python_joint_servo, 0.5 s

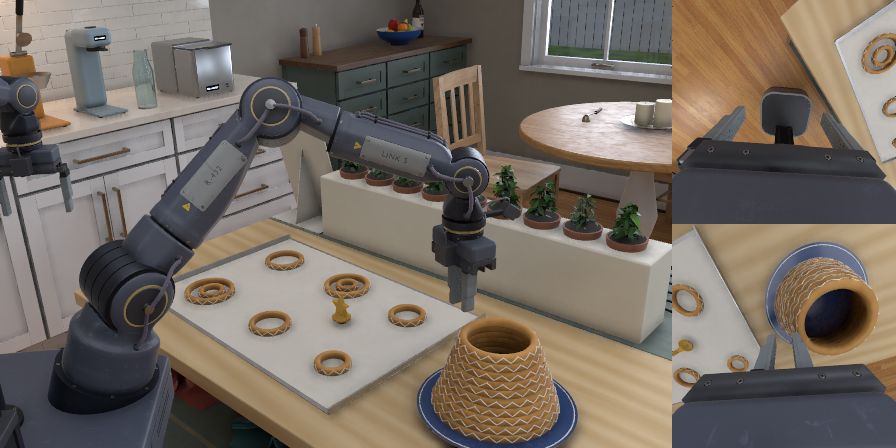R joints 52 32 -51 68 27 71 -32, 126 -726 172, 0 0 -100, -92 -40 0, 22. L joints -34 28 -6 88 -15 74 34, 443 49 275, 0 0 -100, 0 -100 0, 110. Torso joints 503. Base. Camera -877 -462 728, 93 -5 -37, -8 -100 -4
right.servo_j([0.909, 0.552, -0.892, 1.181, 0.473, 1.240, -0.559])
right.gripper.move(0.022)
left.servo_j([-0.595, 0.497, -0.106, 1.536, -0.266, 1.293, 0.594])
left.gripper.move(0.110)
torso.move(0.503)
base.move(0.000, 0.000, 0.000)

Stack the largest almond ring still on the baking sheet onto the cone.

right.servo_j([0.467, 0.364, -0.968, 1.552, 0.260, 1.033, -0.509])
left.servo_j([-0.596, 0.497, -0.106, 1.535, -0.266, 1.294, 0.595])
